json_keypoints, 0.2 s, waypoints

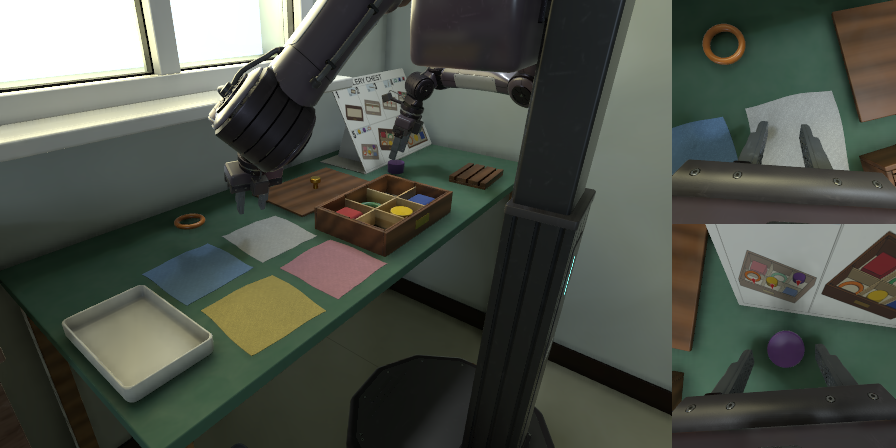R 404 -394 67, 25 5 -97, 17 -98 0, 75. L 456 180 79, 38 -17 -91, -42 -91 0, 39. Base. Camera -225 786 482, 53 -72 -45, -81 -59 0
{"right": {"points": [374.1, -399.1, 183.0, 396.1, -346.6, 67.1, 412.6, -440.5, 66.9]}, "left": {"points": [410.6, 200.9, 188.4, 443.4, 153.4, 79.2, 467.7, 206.7, 79.1]}, "base": [0.0, 0.0, 0.000]}

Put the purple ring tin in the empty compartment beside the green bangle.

{"right": {"points": [374.6, -400.7, 156.1, 396.9, -348.3, 40.2, 413.2, -442.3, 40.1]}, "left": {"points": [469.4, 244.4, 170.0, 514.9, 207.7, 61.6, 525.4, 262.3, 61.8]}, "base": [0.2, 0.0, 0.000]}
